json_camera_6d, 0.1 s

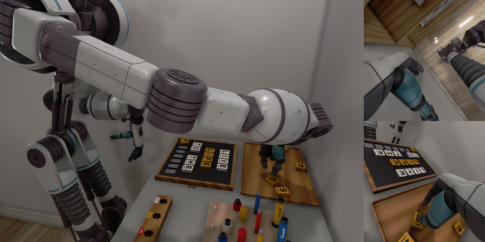R 314 166 935, -3 93 37, -34 -36 87, 13, tips 21 35 153, 23 82 155, 9 54 92. L -297 135 1313, -74 48 48, -61 -77 -17, 119, tips 21 14 152, 30 -130 154, 6 -130 154. Base. Camera 1374, 1 -93 -36
{"right": {"position": [0.314, 0.166, 0.935], "rotation": [-0.938, 0.100, -0.331, -0.344, -0.358, 0.868], "gripper": 0.013, "thumb": [0.021, 0.035, 0.153], "index": [0.023, 0.082, 0.155], "middle": [0.009, 0.054, 0.092]}, "left": {"position": [-0.297, 0.135, 1.313], "rotation": [-0.286, 0.417, -0.863, -0.610, -0.773, -0.172], "gripper": 0.119, "thumb": [0.021, 0.014, 0.152], "index": [0.030, -0.130, 0.154], "middle": [0.006, -0.130, 0.154]}, "base": [0.000, 0.000, 0.000]}

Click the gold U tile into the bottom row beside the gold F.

{"right": {"position": [0.330, 0.176, 0.926], "rotation": [-0.893, 0.132, -0.429, -0.448, -0.325, 0.833], "gripper": 0.013, "thumb": [0.021, 0.035, 0.153], "index": [0.022, 0.082, 0.155], "middle": [0.009, 0.054, 0.093]}, "left": {"position": [-0.297, 0.135, 1.313], "rotation": [-0.285, 0.417, -0.863, -0.610, -0.773, -0.171], "gripper": 0.119, "thumb": [0.021, 0.013, 0.152], "index": [0.030, -0.130, 0.154], "middle": [0.006, -0.130, 0.154]}, "base": [0.000, 0.000, 0.000]}
